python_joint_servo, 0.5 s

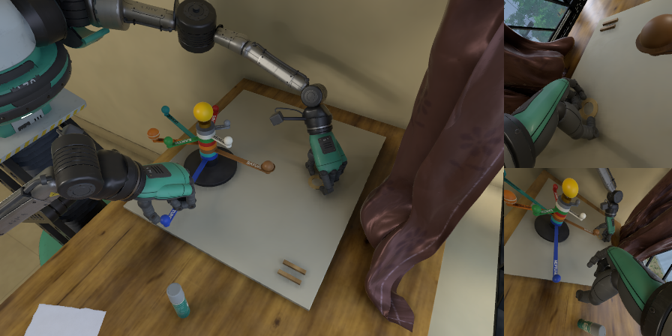R joints 65 27 -41 96 72 -85 -22, 537 -39 154, 0 0 -100, 32 95 0, 37, tips 15 11 124, 15 82 125, 6 44 75, -10 40 66, -21 39 60. L joints 92 30 -104 34 129 -46 -51, 715 272 6, -1 1 -100, -77 64 1, 24, tips 17 -19 107, 17 -74 108, 6 -44 74, -10 -40 66, -21 -39 60. Torso joints 190. Base. Camera 838 -269 641, -34 58 -74, 86 50 0
right.servo_j([1.132, 0.472, -0.707, 1.680, 1.252, -1.490, -0.381])
right.gripper.move(0.037)
right.move_thumb(0.015, 0.011, 0.124)
right.move_index(0.015, 0.082, 0.125)
right.move_middle(0.006, 0.044, 0.075)
right.move_ring(-0.010, 0.040, 0.066)
right.move_little(-0.021, 0.039, 0.060)
left.servo_j([1.605, 0.516, -1.814, 0.597, 2.258, -0.803, -0.891])
left.gripper.move(0.024)
left.move_thumb(0.017, -0.019, 0.107)
left.move_index(0.017, -0.074, 0.108)
left.move_middle(0.006, -0.044, 0.074)
left.move_ring(-0.010, -0.040, 0.066)
left.move_little(-0.021, -0.039, 0.060)
torso.move(0.190)
base.move(0.000, 0.000, 0.000)

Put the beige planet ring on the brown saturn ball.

right.move_middle(0.006, 0.044, 0.074)
left.servo_j([1.605, 0.515, -1.814, 0.595, 2.258, -0.804, -0.891])
left.gripper.move(0.010)
left.move_thumb(0.017, -0.024, 0.105)
left.move_index(0.018, -0.068, 0.106)
left.move_middle(0.006, -0.044, 0.071)
left.move_ring(-0.010, -0.040, 0.063)
left.move_little(-0.020, -0.039, 0.057)
base.move(0.000, 0.000, -0.001)
